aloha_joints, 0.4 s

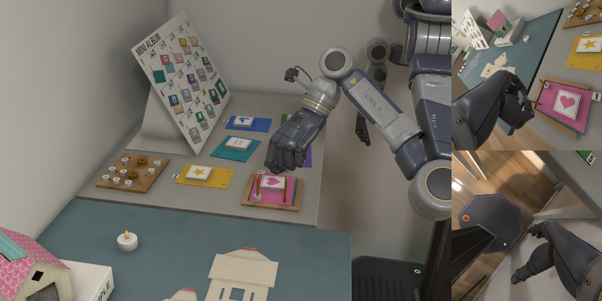R joints 2 -45 -4 142 2 -100 0, 102 -169 761, -65 4 -76, 76 7 -64, 96, tips 15 -12 123, 21 106 124, 4 106 125, -13 107 122, -28 104 102. L joints 88 47 -90 136 17 -112 70, 342 335 876, 0 0 -100, -64 -76 0, 4, tips 18 -33 106, 19 -59 108, 6 -45 63, -10 -43 56, -22 -42 51. Torso joints 511. Base. Camera 273 1249 1401, 19 -87 -46, -98 -21 0
[1.534, 0.826, -1.563, 2.366, 0.294, -1.961, 1.226, 0.04, 0.018, -0.033, 0.106, 0.019, -0.059, 0.108, 0.006, -0.045, 0.063, -0.010, -0.043, 0.056, -0.022, -0.042, 0.051, 0.032, -0.786, -0.071, 2.481, 0.031, -1.752, -0.007, 1.00, 0.015, -0.012, 0.123, 0.021, 0.106, 0.124, 0.004, 0.106, 0.125, -0.013, 0.107, 0.122, -0.028, 0.104, 0.102, 0.511, 0.000, 0.000, 0.000]

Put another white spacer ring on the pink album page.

[1.586, 0.805, -1.642, 2.348, 0.249, -1.905, 1.226, 0.00, 0.018, -0.038, 0.103, 0.019, -0.054, 0.105, 0.006, -0.045, 0.063, -0.010, -0.044, 0.055, -0.021, -0.041, 0.051, 0.032, -0.786, -0.071, 2.481, 0.031, -1.753, -0.007, 1.00, 0.015, -0.012, 0.123, 0.021, 0.106, 0.124, 0.004, 0.106, 0.125, -0.013, 0.107, 0.122, -0.028, 0.104, 0.102, 0.511, 0.000, 0.000, 0.000]
